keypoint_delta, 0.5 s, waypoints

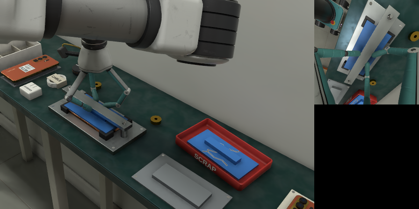R -125 599 781, 0 100 0, 66 0 75, 32, tips 0 -25 167, 17 12 166, -18 12 166. Base. Camera 623, 3 58 81, 100 -6 0

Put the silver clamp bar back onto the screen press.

R499500499499501499505500505t500498500i502501500m498501500 B501500500
